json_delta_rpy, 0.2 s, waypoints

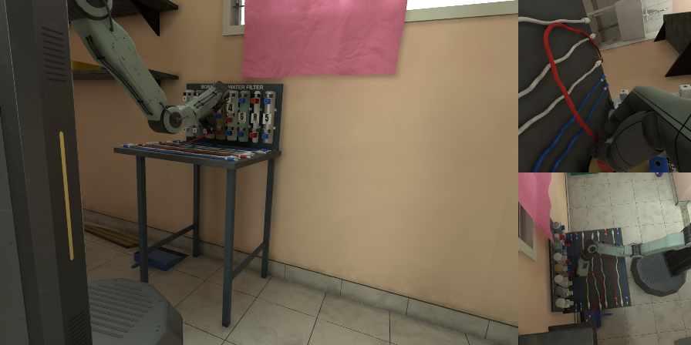R 794 -58 803, 62 -11 -77, 17 99 0, 0, tips 22 45 149, 23 65 151, 8 53 79, -14 50 71. Base. Camera -565 -647 887, 95 23 -20, 24 -97 5

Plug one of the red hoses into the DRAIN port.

{"arm": {"position": {"x": 9.1, "y": -3.5, "z": 0.9}, "rotation": {"roll": -0.2, "pitch": -0.8, "yaw": -0.3}, "thumb": {"thumb_x": 1.2, "thumb_y": 32.6, "thumb_z": -14.8}, "index": {"index_x": 6.5, "index_y": -34.3, "index_z": -17.0}, "middle": {"middle_x": 0.0, "middle_y": 1.0, "middle_z": -3.0}, "ring": {"ring_x": 0.0, "ring_y": 1.0, "ring_z": -3.0}}, "base": {"forward": 0.1, "left": 0.0, "turn_left": 0.0}}
